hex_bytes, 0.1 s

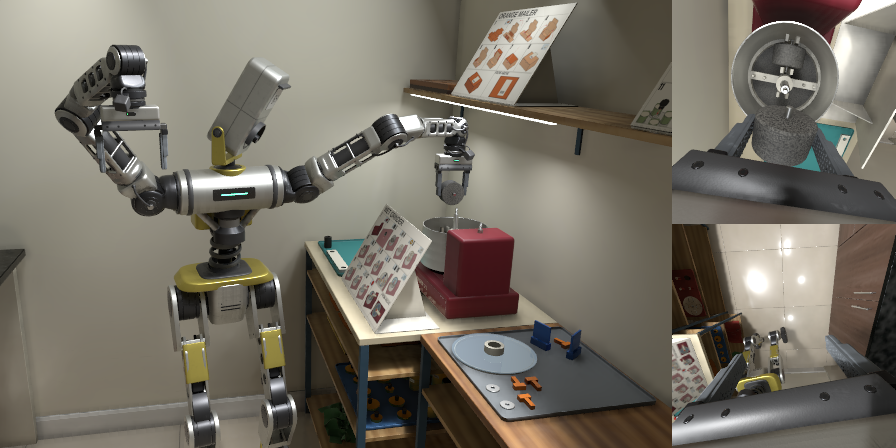R -416 232 1237, 0 100 0, -92 0 -39, 110. L 383 426 1910, 0 100 0, -99 0 -16, 75. Base. Camera 749, 1 27 96, 100 -2 0

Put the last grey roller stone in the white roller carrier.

8008008008008008000007CD7EC89C7F78077DE680800800800
